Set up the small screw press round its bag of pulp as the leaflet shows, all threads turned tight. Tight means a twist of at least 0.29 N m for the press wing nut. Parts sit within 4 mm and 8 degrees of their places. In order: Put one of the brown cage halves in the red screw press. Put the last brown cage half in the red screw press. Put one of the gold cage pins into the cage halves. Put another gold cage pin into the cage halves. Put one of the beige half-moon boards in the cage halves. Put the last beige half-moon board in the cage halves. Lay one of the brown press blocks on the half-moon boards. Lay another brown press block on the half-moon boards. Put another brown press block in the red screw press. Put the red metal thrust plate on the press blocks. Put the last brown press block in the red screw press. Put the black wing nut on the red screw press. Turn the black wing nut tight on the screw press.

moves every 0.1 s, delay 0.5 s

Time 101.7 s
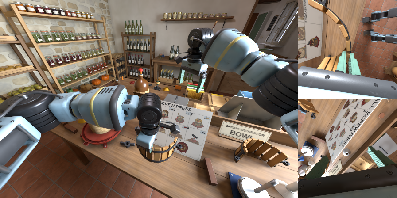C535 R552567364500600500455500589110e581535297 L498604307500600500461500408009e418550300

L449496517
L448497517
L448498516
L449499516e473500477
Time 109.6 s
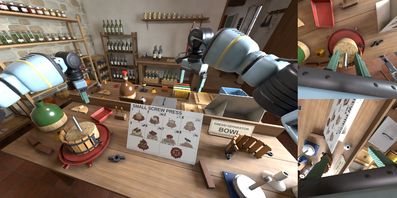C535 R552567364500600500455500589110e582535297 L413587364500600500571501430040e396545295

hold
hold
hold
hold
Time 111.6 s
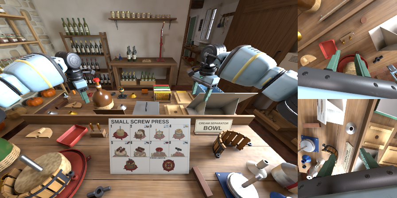C535 R572584360499600500460500592068e605546290 L412587364500600501571501430040e395545290

R540533491500504500500
R539533490500504500500
R539534490500503500500
R539534491500503500500
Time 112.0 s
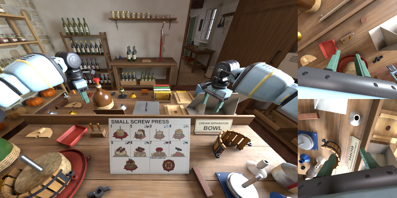C535 R589599356499600500465500594068e616554282 L412587364500600501571501430040e395545290

R533533493
R525531494500502500500
R515524497
R506516499
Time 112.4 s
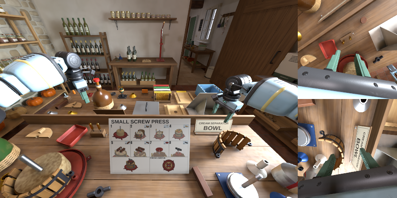C535 R607613352499600500470500595068e624560275 L412587364500600501571501430040e395545290

R501508500
hold
hold
hold
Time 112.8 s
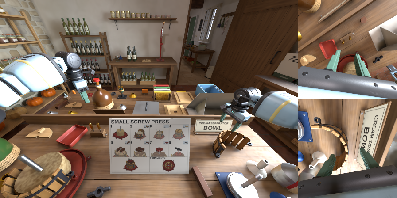C535 R620628349499600500473500596068e626565272 L412587364499600501571501430040e395545290

R498503500500501500496
R497506499
R496511499501501500500
R497514499
R498515500
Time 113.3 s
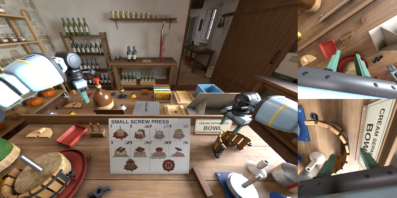C535 R621631349499600500473500596068e626566272 L412587364499600501571501430040e395545290

R499515500
R500512500
R500507500
hold
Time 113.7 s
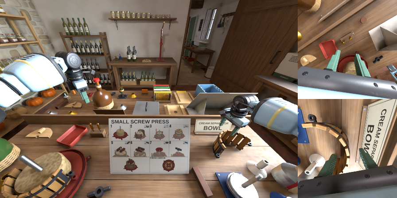C535 R619635349499600501475499597064e626568272 L412587364499600500571501430040e395545290

R500501500
R500500500500500499460
R500500500500500499460
R500500500500500500460
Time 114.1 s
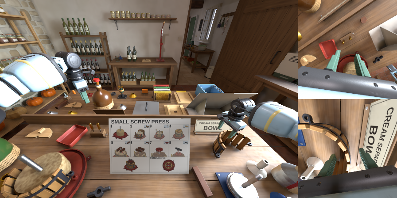C535 R619640349499600501475499597064e625570272 L412587364499600500571501430040e395545290

R500500500500500500460
R500500500500500500472
hold
hold
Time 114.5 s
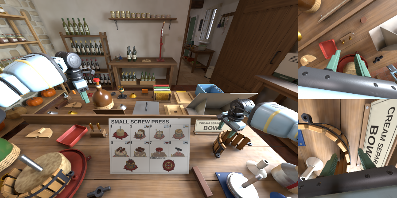C535 R619640349500600501475499597043e625570272 L412587364499600501571501430040e395545290

hold
hold
hold
R500495500 L501508500
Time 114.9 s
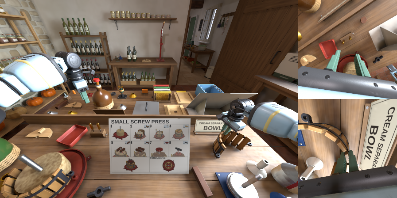C535 R619640349500600501475499597009e625570272 L412587364499600500571501430040e395545290

R500488500 L501517499
R497476500500501500500 L502530499
R492466499e504483498 L502541499500501500500
R485459497500502500500 L503550498
R478456496 L503552498
R474455495499503500500 L503550499500501499500
R473454495499503501500 L502543500e501517500
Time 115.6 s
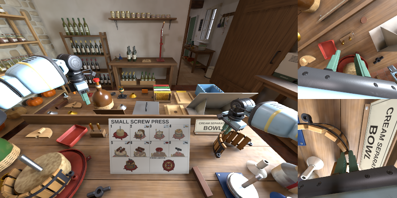C535 R619637348500600501475499597009e626568272 L413592364499600501571501430040e394549289

R472453495500503501500 L501531499
R472454495500503500500 L500519499
R471453495500503500500 L500508500
R471454495499503500500
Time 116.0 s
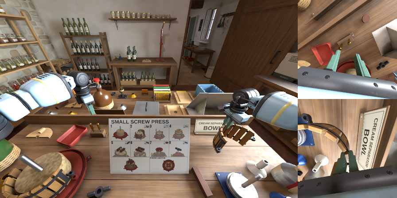C535 R611620347500600501477499597009e628560271 L414614364499600500571501429040e393560289

R472454496500503500500e490479509
R472454496500502500500e489477508
R472454495500502500500e486476510
R471455495500503500500e485471508
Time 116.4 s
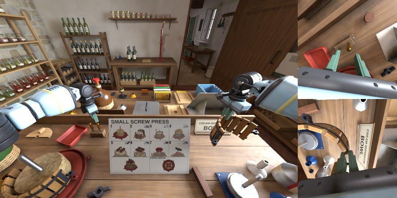C535 R599599345500600501482499598009e626553273 L415626364500600500570500429040e394563289

R469460494500503500500e484467506
R465469493499503500500e483467504
R458479493500503500500e481473507
R453490492500503500500e480484510
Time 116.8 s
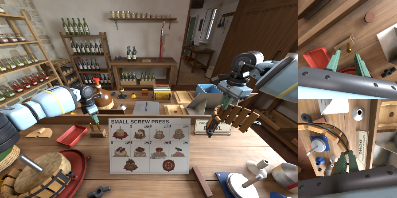C535 R587579343500600501486499599009e621544277 L415626364500600500570500429040e394563289

R449497491500503500500e478492513
R447498491500502501500e476493514
R447500490499502501500e473494515
R448499490500503500500e470493513
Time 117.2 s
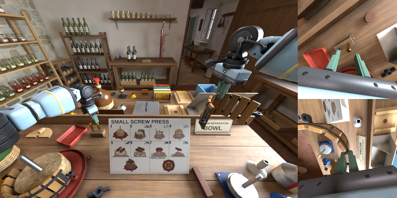C535 R573564340500600501491499600009e614531279 L415626364500600501570500429040e394563289

R450499491500503500500e469493513
R454498492500502500500e471493510
R466498494e476493507
R479498496500501500500
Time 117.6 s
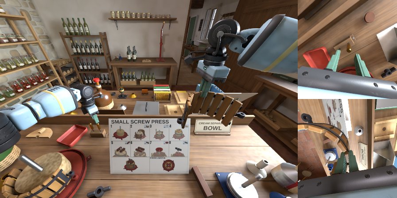C535 R550563336499600501495499600009e603528285 L415626364500600500570500429040e394563290

R491499498
hold
R500499500
hold
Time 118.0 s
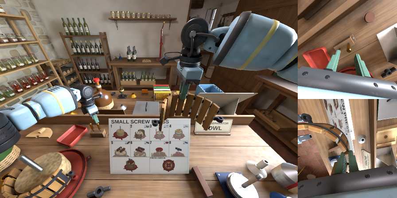C535 R529562332500600501498499600009e591524290 L415626364500600500570500429040e394563289

R500499500499500500500 L500501500500500500494
L501504499
L502509498
L502515498
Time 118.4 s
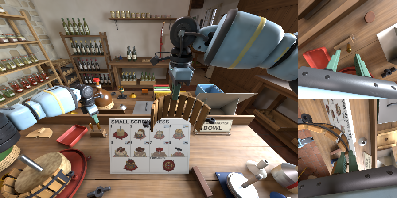C535 R526562331500600501499499600009e589524290 L415626364500600500570500429040e394563289

L502519499
L502522499
L501521500501500500500
L500520500
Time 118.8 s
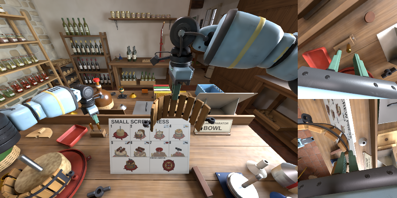C535 R526562331500600500499500600009e589524290 L415628363500600500570500429034e394564289

L500518500
L500514499
L500508500
L500503500
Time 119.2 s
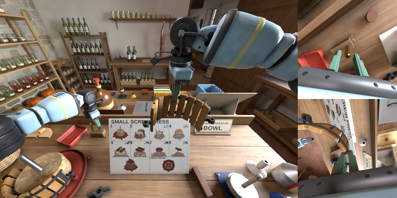C535 R526562331500600500499500600009e589524290 L416637363500600501570501429034e395569289

hold
L500500500500500500466
hold
hold
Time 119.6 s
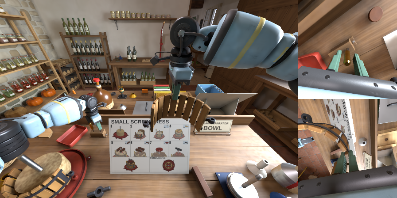C535 R526562331500600500499500600009e589524290 L416643363500600501570501429034e396572289

hold
hold
hold
L500495500
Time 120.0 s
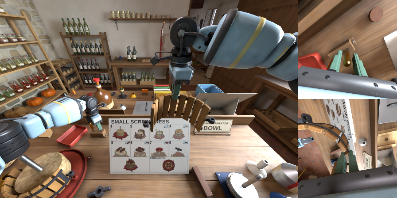C535 R526562331500600500499500600009e589524290 L416643363500600501570501429016e396572290

L500489500
L499479500
L500471499e494483499
L501464496500502500500e490480497
L502461491500504500500e486480494
L504460483499507500500
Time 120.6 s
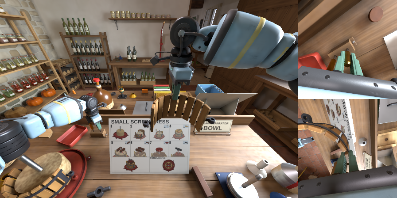C535 R526562331500600500499500600009e589524290 L416642363500600501570501429015e395571289

L505457477499511500500
L506457473499513500500
L506457472500513500500
L507456471500514500500
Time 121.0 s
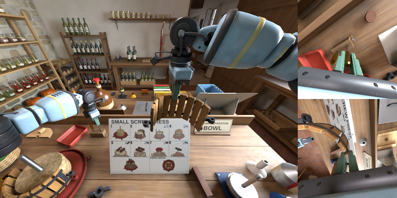C535 R526562331500600500499500600009e589524290 L416629362500600501569501427015e391563288

L508458471499514500500e486481485
L513463471499514500500
L520471471499514500500
L529483471499514500500
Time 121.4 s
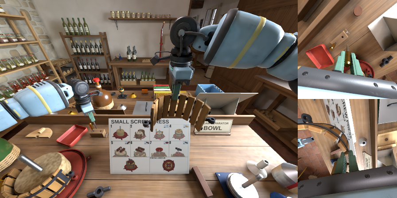C535 R526562331500600500499500600009e589524290 L418610352500600501556501417015e382555281

L537492471499513499500
L542497471499513499500
L544499472500514500500e511495510
L545498476500514500500e516493514
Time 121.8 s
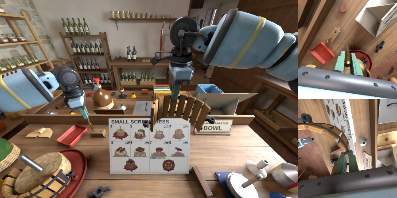C535 R526562332500600500499500600009e589524290 L423593339500600502537502407015e378549277

L546495481499514500500e521494518
L547493490499514499500e528494522
L548489499500513499500
L546487505500512500500
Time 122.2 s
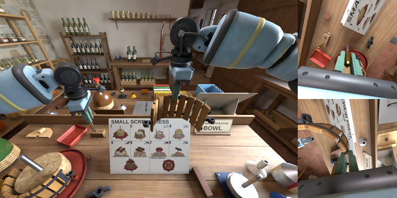C535 R526562331500600500499500600009e589524290 L439590326500600501518501402015e380548279

L542487507500512500500
L532490506500509500500
L520493504501505500500
L509497502501502499500
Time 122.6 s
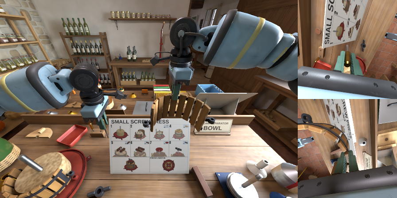C535 R526562331500600500499500600009e589524290 L459588320500600500497500400015e392545288

L502499500500501499500
hold
hold
hold
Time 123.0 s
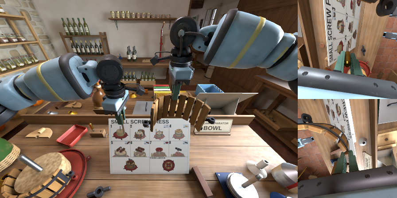C535 R526562331500600500499500600009e589524290 L475583322500600500482500402015e405542294

B500501500
B500504501
B500507502
B499510502
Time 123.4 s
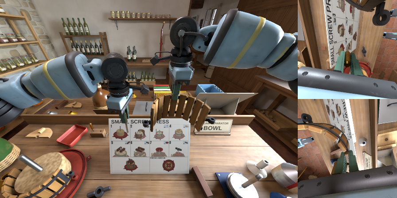C535 R526562331500600500499500600009e589524290 L477582322500600501480501402015e406542294

B499512503
B500515503
B500517504
B499520504
B499522505
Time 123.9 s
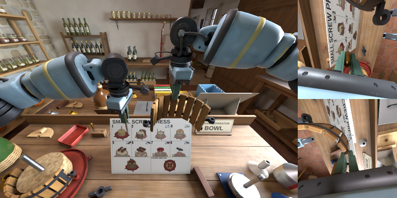C535 R526562331499600500499500600009e589524290 L477583322500600500480501402015e405542294

B499524505
B499527506
B499529506
B499530507
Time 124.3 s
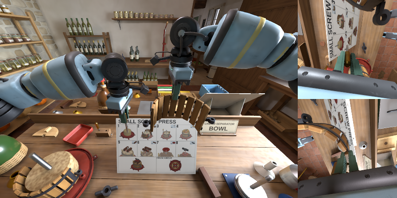C535 R526562331499600500499500600009e589524290 L477583322500600500480501402015e405542294

B499532507
B499534507
B499535508
B499536508
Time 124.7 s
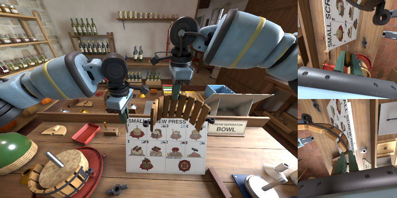C535 R526562331499600500499500600009e589524290 L477582322500600501480501402015e405542294

B499538508
B498539508
B498539509
B498539509
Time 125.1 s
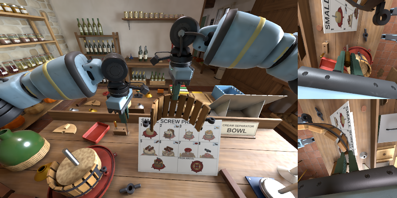C535 R526562331500600500499500600009e589524290 L477582322500600501480501402015e405542294

B499539509
B499540509
B499540509
B498539508
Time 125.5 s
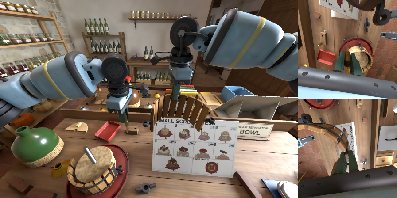C535 R526562331500600500499500600009e589524290 L477583322500600501480501402015e406542294

B498539508
B499538508
B499537508
B499536508
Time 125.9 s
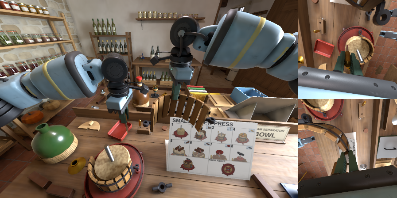C535 R526562331500600500499500600009e589524290 L477583322500600500480501402015e405542294

B499535508
B499533508
B499532507
B499530506
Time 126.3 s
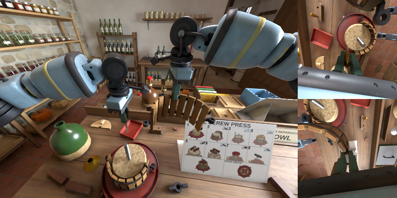C535 R526562331500600500499500600009e589524290 L477582322500600501480501402015e406542294

B499528506
B499526506
B499524505
B499522505
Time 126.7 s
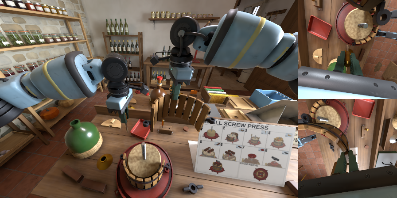C535 R526562331500600500499500600009e589524290 L477582322500600501480501402015e406542295

B499520505
B499517504
B500514503
B500511502
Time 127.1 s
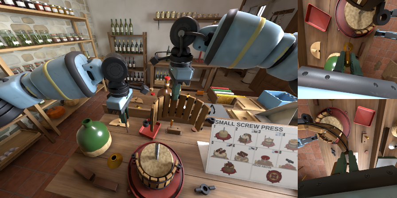C535 R526562331500600500499500600009e589524290 L477583322500600501480501402015e406542294

B500509502
B500506501
B500503501
hold
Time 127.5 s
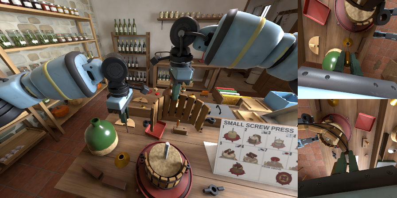C535 R526562331500600500499500600009e590524290 L477583322501600501480501402015e406542295

hold
R501507503
R500516507
R500529513
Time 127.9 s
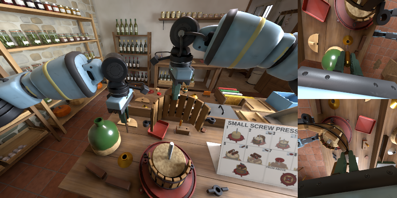C535 R526562331500600500499500600009e590524290 L477583322501600501480501402015e406542295

R501540518
R503548520500501500500
R505549520500503500500
R505550519500505500500
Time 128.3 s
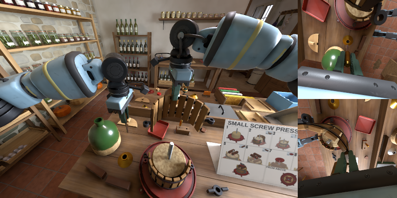C535 R526566333500600500499500600009e589526291 L477583322500600501480501402015e406542295

R505551516500506500500
R506552511500507499500e498524505
R508552506500508499500e501522503
R508549499500508500500e505521501
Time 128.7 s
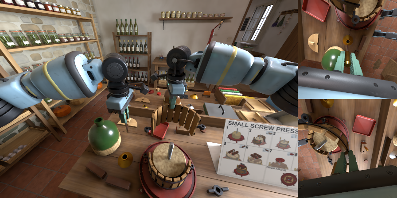C535 R527585341499600500502500600009e589536295 L477583322500600501480501402015e405542294

R506545492499506500500e507520499
R502535484499503500500
R499527479499502500500
R497517482500501500500
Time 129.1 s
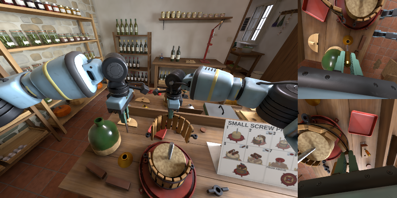C535 R529608347500600500513499599009e588547297 L477582322500600501480501402015e406542294

R498510487
R499504493
hold
hold
